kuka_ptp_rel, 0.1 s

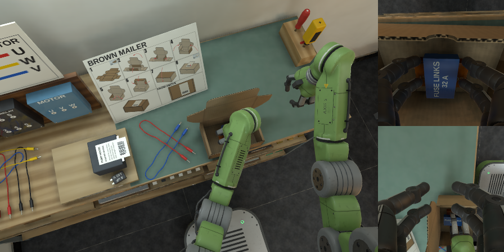R joints 12 0 85 34 120 150 -74, 550 -296 220, 9 0 -100, -100 0 -9, 30, tips 18 -23 147, 18 23 147, -18 23 146, -18 -23 146. L joints -35 19 17 72 131 128 78, 507 -77 36, 11 0 -99, 0 100 0, 56, tips 18 36 146, 18 -36 146, -18 -36 146, -18 36 147. Torso joints 771. Base. Camera 259 161 1092, 30 -8 -95, -26 -97 0

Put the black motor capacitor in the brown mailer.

R: GRIP(30.1)
L: PTP_REL {A1 -0.15, A2 -0.59, A3 1.43, A4 0.66, A5 -1.64, A6 2.50, A7 -1.55}
L: GRIP(57.3)
